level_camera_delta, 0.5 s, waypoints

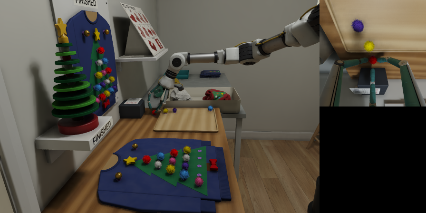R -51 426 1200, -45 89 7, -58 -23 -78, 33, tips 0 -24 199, 20 11 199, -20 11 199. Base. Camera 1281, -2 32 95, 100 6 0

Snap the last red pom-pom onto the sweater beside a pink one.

R501513499500500500475t500511498i491495498m508495499
